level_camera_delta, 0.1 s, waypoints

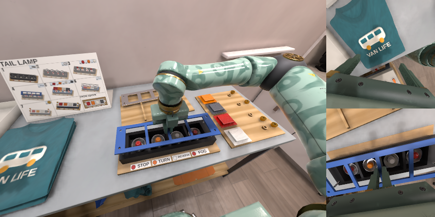R 19 351 230, 0 100 0, 98 0 21, 9. L -505 251 101, 0 100 0, 89 0 -46, 110. Base. Head -14 46. Camera 1244, 0 72 70, 100 0 0

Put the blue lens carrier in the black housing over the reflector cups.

R500516500500500500491 L500500500 B500501500 E502500
